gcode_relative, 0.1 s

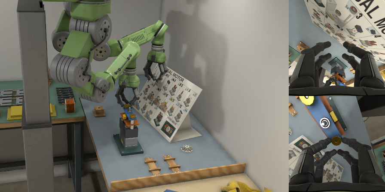R 291 32 988, 0 0 -100, -87 49 0, 25, tips 19 -21 147, 18 20 147, -18 8 147, -18 -8 147. L 475 200 1040, 0 0 -100, 73 -68 0, 30, tips 19 23 147, 18 -23 147, -18 -23 147, -18 23 147. Base. Camera -103 -1388 1703, 29 86 -42, 96 -29 7

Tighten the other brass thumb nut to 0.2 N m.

T1 G91 G1 X0.0 Y0.0 Z0.0 A0.0 B0.0 C0.0 S4.5
T1 M100 (thumb) 0.0 13.1 -3.8
T1 M100 (index) 0.0 -18.5 -5.8
T1 M100 (middle) 0.0 -12.4 -7.9
T1 M100 (ring) 0.0 12.4 -7.9
T2 G91 G1 X0.0 Y0.0 Z0.0 A0.0 B0.0 C0.0 S29.8
